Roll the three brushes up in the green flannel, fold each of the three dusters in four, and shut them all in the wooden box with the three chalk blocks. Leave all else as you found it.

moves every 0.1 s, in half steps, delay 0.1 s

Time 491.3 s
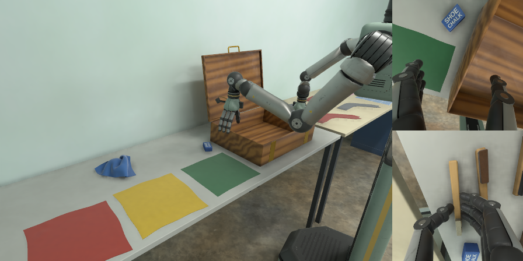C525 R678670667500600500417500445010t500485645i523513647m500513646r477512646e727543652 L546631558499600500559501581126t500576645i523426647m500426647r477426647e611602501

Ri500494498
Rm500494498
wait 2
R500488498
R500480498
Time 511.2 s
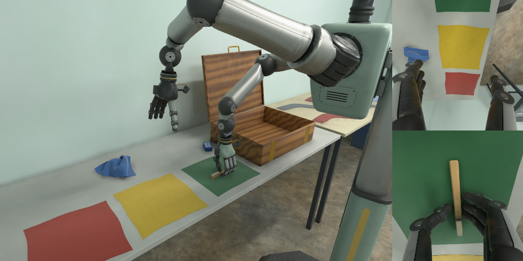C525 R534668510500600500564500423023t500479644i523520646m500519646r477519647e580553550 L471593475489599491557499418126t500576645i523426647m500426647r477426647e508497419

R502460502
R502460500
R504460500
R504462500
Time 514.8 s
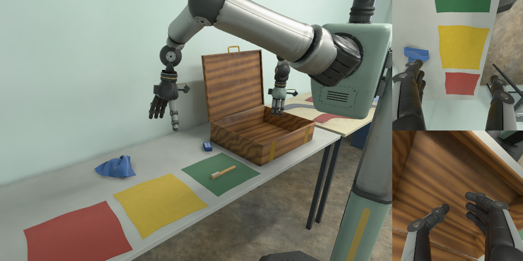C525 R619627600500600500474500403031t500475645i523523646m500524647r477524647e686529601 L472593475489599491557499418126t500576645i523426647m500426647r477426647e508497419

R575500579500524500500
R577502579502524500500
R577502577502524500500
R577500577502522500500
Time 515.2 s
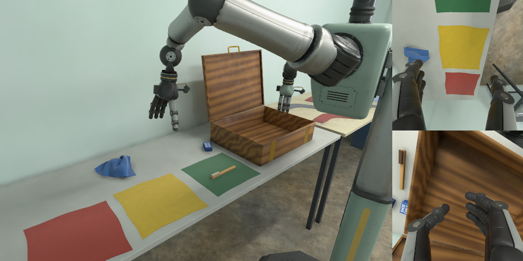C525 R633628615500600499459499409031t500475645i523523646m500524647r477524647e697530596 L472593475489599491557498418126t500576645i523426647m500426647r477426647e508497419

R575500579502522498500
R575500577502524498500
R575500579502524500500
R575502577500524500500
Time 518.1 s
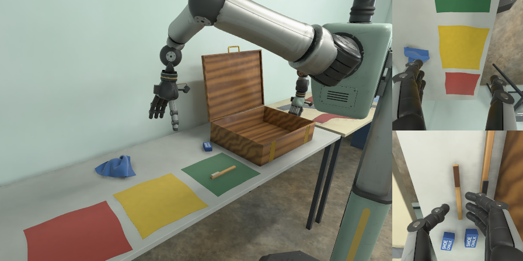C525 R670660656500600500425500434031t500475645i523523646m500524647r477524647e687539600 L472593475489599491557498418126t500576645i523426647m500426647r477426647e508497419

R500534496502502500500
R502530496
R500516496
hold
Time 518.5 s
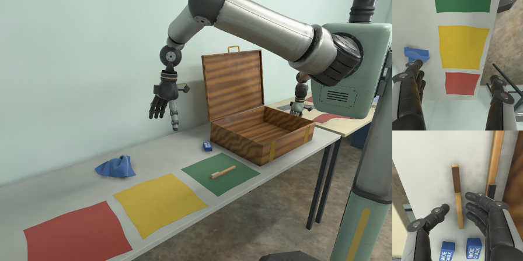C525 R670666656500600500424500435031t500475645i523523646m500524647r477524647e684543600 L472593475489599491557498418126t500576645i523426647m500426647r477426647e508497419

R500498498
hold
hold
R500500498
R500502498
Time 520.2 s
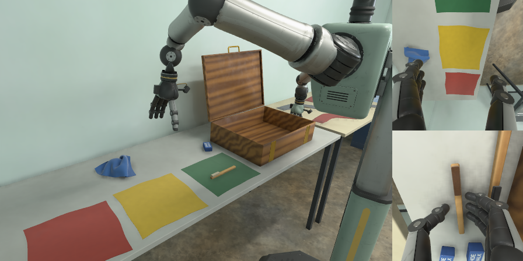C525 R670669656500600500424500435031t500475645i523523646m500523646r477524647e683545600 L472593475489599491557498418126t500576645i523426647m500426647r477426647e508497419

Rt500503500i500498500m500498500r500497500
R500498496t500506500i500496500m500496500r500495500
Rm500495500
Rt500506500i500496500m500495500r500495500
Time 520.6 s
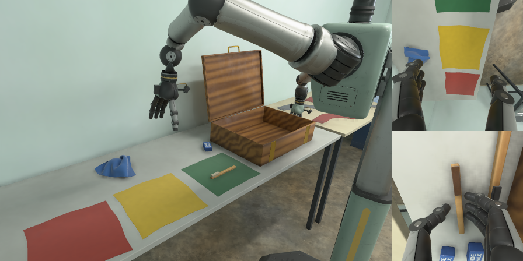C525 R670669656500600500424500435024t500478645i523520646m500520646r477520647e683545600 L472593475489599491557498418126t500576645i523426647m500426647r477426647e508497419

Rt500506500i500496500m500495500r500495500
Rt500506500i500496500m500495500r500495500
Rt500506500i500496500m500495500r500495500
Rt500506500i500496500m500495500r500495500
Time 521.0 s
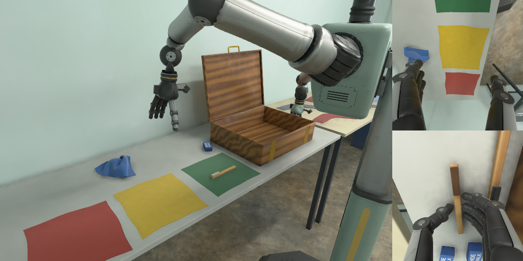C525 R670669656500600500424500435014t500483645i523516646m500515646r477515647e683545600 L472593475489599491557498418126t500576645i523426647m500426647r477426647e508497419

Rt500503500i500496501m500495500r500495500
Rt500500499i500496501m500501500r500499500
Rt500504498i500500499m500499499r500498499
Rt500509496i500499498m500497498r500497498
Rt500513495i500497498m500494498r500495498
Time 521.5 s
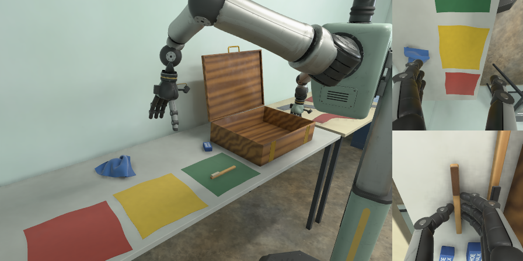C525 R670669656500600500424500435012t500484645i523514647m500514647r477513647e683545600 L472593475489599491557498418126t500576645i523426647m500426647r477426647e508497419

Rt500513495i500495498r500494498
Rt500511496i500494498m500494498
hold
hold
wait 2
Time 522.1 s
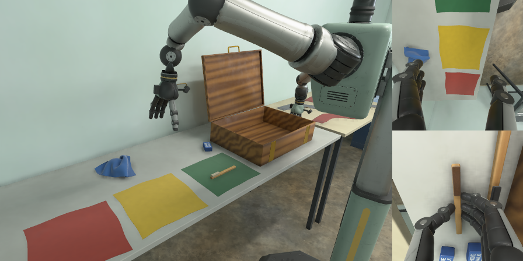C525 R670669656500600500424500435010t500487645i523515646m500514646r477513647e683545600 L472593475489599491557498418126t500576645i523426647m500426647r477426647e508497419

hold
hold
R502498496
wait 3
R500484498
R500468498
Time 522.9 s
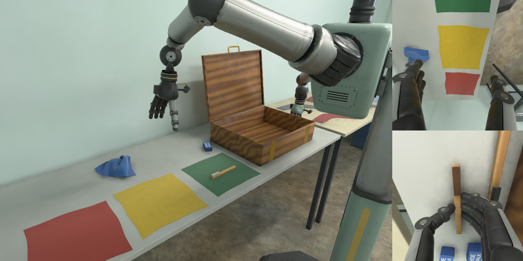C525 R670669656500600500424500435010t500486645i523514646m500514646r477513647e683544600 L472593475489599491557498418126t500576645i523426647m500426647r477426647e508497419

R500456500
R500452498
R500446496500498500500
R500436496
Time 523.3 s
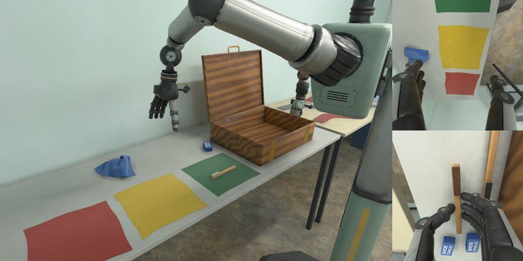C525 R670659656499600500425500434010t500487645i523514646m500514646r477513647e690538599 L472593475489599491557498418126t500576645i523426647m500426647r477426647e508497419

R500426494500496498500
R500420494
R500418492500496500500
R496420486500496500500
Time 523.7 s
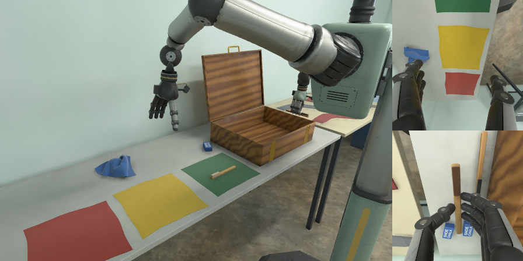C525 R670642655500600501426500432009t500487645i523514646m500514646r477513647e698533596 L472593475489599491557498418126t500576645i523426647m500426647r477426647e508497419

R484430476498494500500
R472444466498490498500
R457460453500484498500
R445474439500480500500
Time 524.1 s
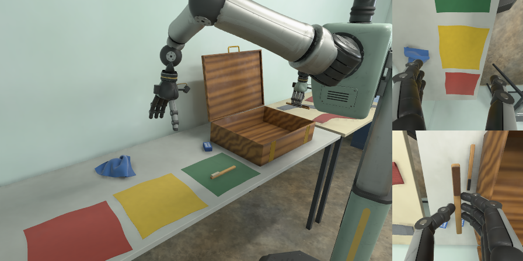C525 R664630648500600500432500427009t500487645i523514646m500514646r477513647e704531592 L472593475489599491557498418126t500576645i523426647m500426647r477426647e508497419

R437486429500480500500
R433492423498480500500
R429494421498478500500
R427496421500478500500
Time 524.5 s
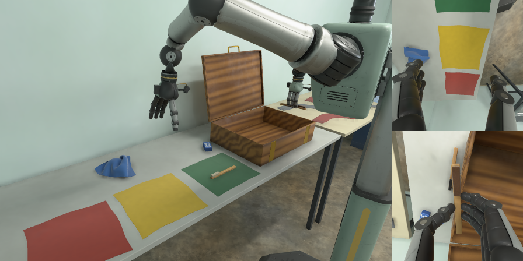C525 R650628633501600500444500417009t500487645i523514646m500514646r477513647e704531592 L472593475489599491557498418126t500576645i523426647m500426647r477426647e508497419

R429496421500478502500
R431494421498478502500
R429494419498478500500
R429496421500478500500e450492527 Le500500504
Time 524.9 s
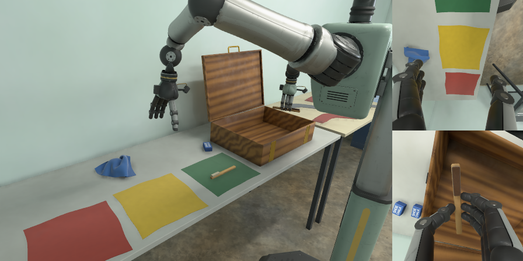C525 R636628618500600500457500410009t500487645i523514646m500514646r477513647e701531594 L472593475489599491557498418126t500576645i523426647m500426647r477426647e508497419

R429496421500478500500
R431492423500478500500
R431496419498478500500
R429496421498478502500
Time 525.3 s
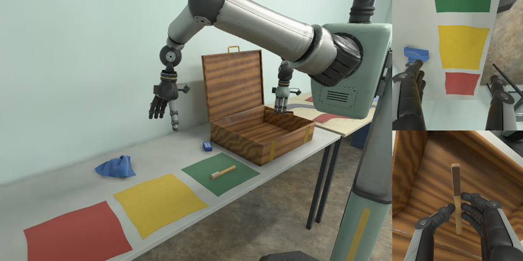C525 R620627601501600501473501404009t500487645i523514646m500514646r477513647e690530600 L472593475489599491557498418126t500576645i523426647m500426647r477426647e508496419

R431496421498478500500
R431496421500478500500
R431498421500478500500t500509497i500493498m500493498e398494515
R431500421498478500500e394494509
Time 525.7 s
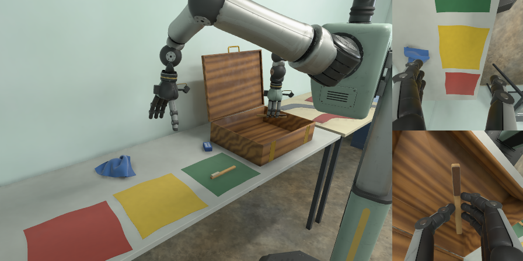C525 R605627585501600500489500401009t500487645i523514646m500514646r477513647e672529604 L472593475489599491557498418126t500576645i523426647m500426647r477426647e508496419

R431500421500476500500e390498504
R431502419500476502500e388492494
R433502419498476502500e386484484
R433502421498476500500e388488478
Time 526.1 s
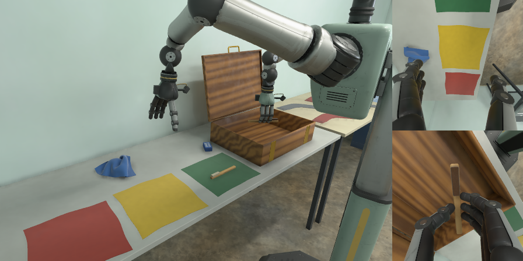C525 R589628568500600500507500400009t500486645i523513646m500513647r477513647e648528605 L472593475489599491557498418126t500576645i523426647m500426647r477426647e508497419

R433502421500476500500e388496470
R433502421500478502500
R433502421500478502500
R435504421500476500500
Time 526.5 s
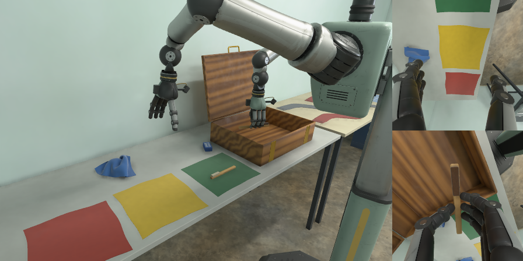C525 R572629549500600500526500403009t500486645i523513646m500513647r477513647e619527596 L472593475489599491557498418126t500576645i523426647m500426647r477426647e508496419

R433500421500476500500
R433502421500476500500
R433504421498476502500e421502435
R435504423498476502500 Le500506506
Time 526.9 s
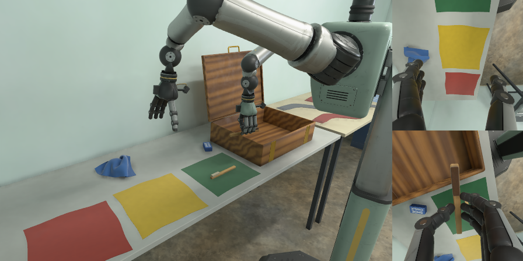C525 R559629534501600500541500409009t500486645i523513646m500513647r477513647e604529586 L471593475489599491557498418126t500576645i523426647m500426647r477426647e508496419

R437504425500476502500
R443510431500478502500
R451518441500482502500
R463530453500486500500
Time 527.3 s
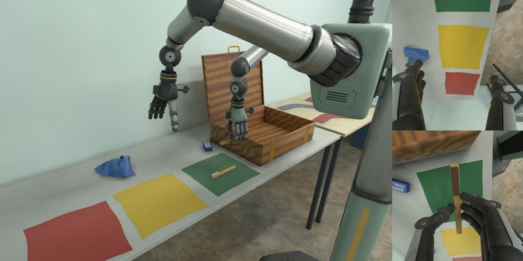C525 R543632517501600500557500418009t500486645i523513646m500513647r477513647e587531568 L471593474489599491557499418126t500576645i523426647m500426647r477426647e508496419

R473542464500490500500
R484552474500494502500
R490560482500496502500
R494562486500496502500
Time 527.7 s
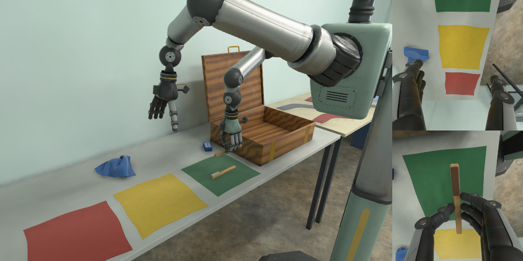C525 R539642511501600500561500421009t500486645i523513646m500513647r477513647e582536561 L471593475489599491557499418126t500576645i523426647m500426647r477426647e508496419

R496560488
R498558490500496502500
R500554492
R500548492
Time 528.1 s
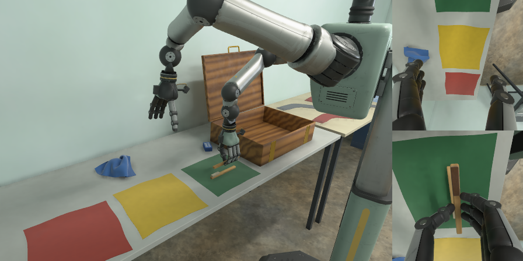C525 R537655508501600500564500423009t500486645i523513646m500513647r477513647e581545555 L471593475489599491557499418126t500576645i523426647m500426647r477426647e508496419

R500540498
R502534498
R502518500
R504504500
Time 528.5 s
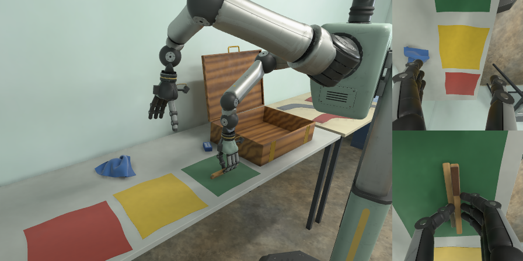C525 R537664507500600500564500423009t500486645i523513646m500513647r477513647e581551551 L471593475489599491557499418126t500576645i523426647m500426647r477426647e508496419

hold
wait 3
R504498502
R504500504
hold
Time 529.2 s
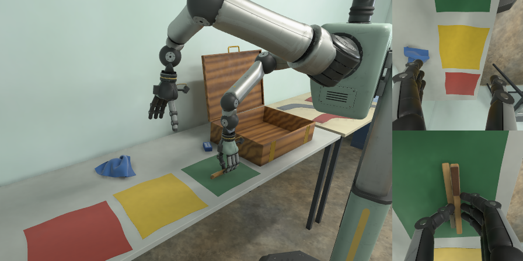C525 R537664507500600500564500423009t500486645i523513646m500513647r477513647e581552551 L471593475489599491557499418126t500576645i523426647m500426647r477426647e508496419

hold
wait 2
R502502500
R502506500
R502506500
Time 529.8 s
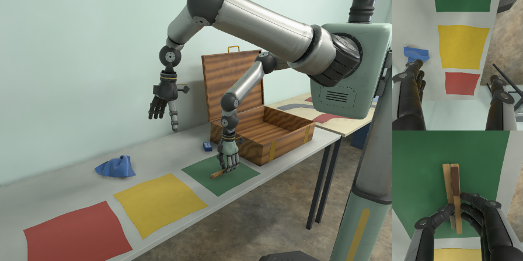C525 R537665508500600500564500423009t500486645i523513646m500513647r477513647e581552551 L471593475489599491557499418126t500576645i523426647m500426647r477426647e508496419

R504504502
R504506502
R502506500
R502506500
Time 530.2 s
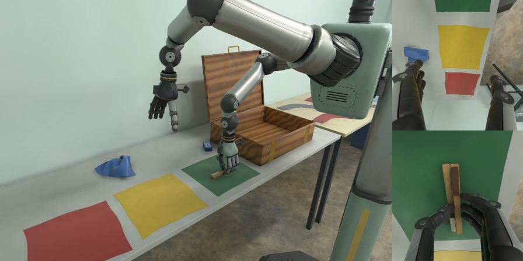C525 R537667508500600500564500423009t500486645i523513646m500513647r477513647e581553551 L471593475489599491557499418126t500576645i523426647m500426647r477426647e508496419

hold
R504498500
hold
hold
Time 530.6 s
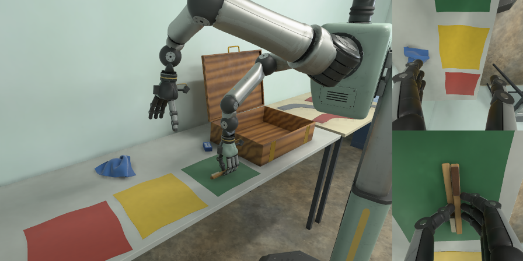C525 R537667508500600500564500423009t500486645i523513646m500513647r477513647e581553551 L472593475489599491557499418126t500576645i523426647m500426647r477426647e508496419

hold
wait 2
Rt500507497i500496498m500496498r500496498
Rt500502500i500499500m500499500r500499500
Rt500499500i500501500m500501500r500501500
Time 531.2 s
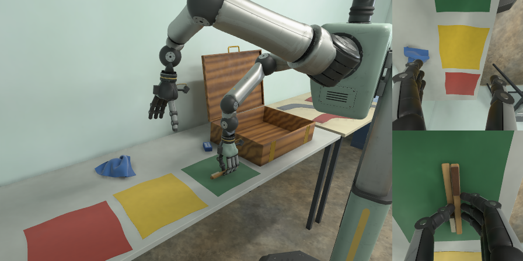C525 R537667508500600500564500423010t500486645i523514646m500513646r477513647e581553551 L471593475489599491557499418126t500576645i523426647m500426647r477426647e508496419

hold
Rt500499500i500501500m500501500r500501500
Rt500499500m500501500r500501500
Rt500496500i500503500m500504500r500503500
Rt500495500i500504500r500504500
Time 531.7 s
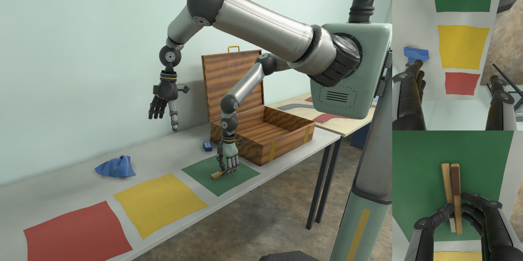C525 R537667508500600500564500423013t500484646i523515647m500515647r477515647e581553551 L471593475489599491557499418126t500576645i523426647m500426647r477426647e508496419

Rt500494500i500503500m500502500
Ri500501500r500502500
Ri500499500
hold
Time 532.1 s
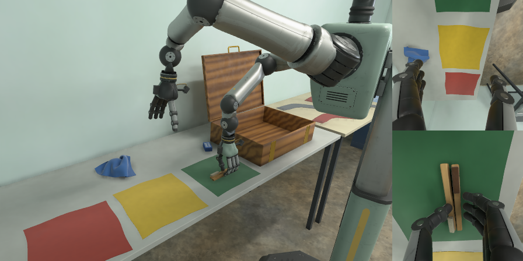C525 R537667508500600500564500423020t500480645i523518647m500518647r477518647e581553551 L471593475489599491557499418126t500576645i523426647m500426647r477426647e508496419

hold
Rt500500499
R504492502t500502500
R504480502
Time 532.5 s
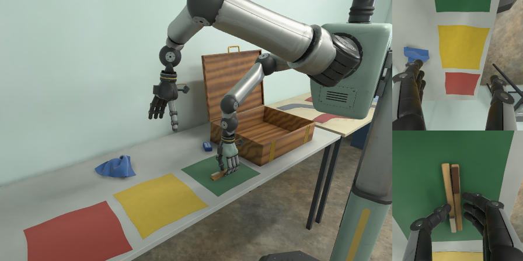C525 R537667508500600500564500423022t500478645i523517647m500518647r477518647e581553551 L471593475489599491557498418126t500576645i523426647m500426647r477426647e508496419

R502468502
R502464500t500501500
R502464500
R504464500
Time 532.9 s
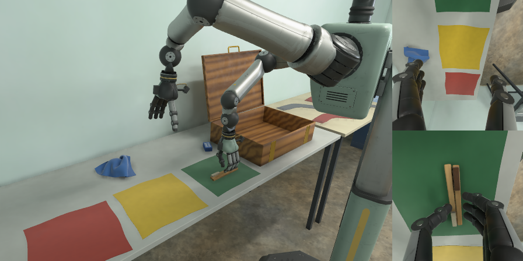C525 R537661508500600500564500423020t500480645i523517647m500518647r477518647e581550553 L471593475489599491557499418126t500576645i523426647m500426647r477426647e508496419

R502468500i500501500
R504482502
R504494500
hold
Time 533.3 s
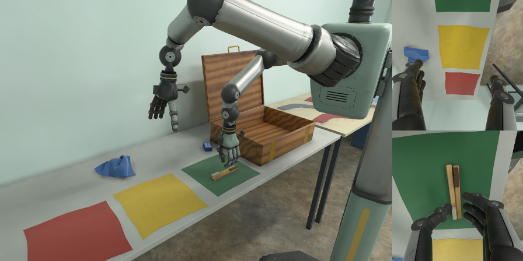C525 R537655508500600500564500423020t500480645i523518647m500518647r477518647e581547555 L471593475489599491557499418126t500576645i523426647m500426647r477426647e508496419

hold
R506468508498502500500t500498500i500502500m500502500r500502500
R510436514498506500500t500499500i500501500r500501500
R510422520500508500500t500496500i500504500m500505500r500504500
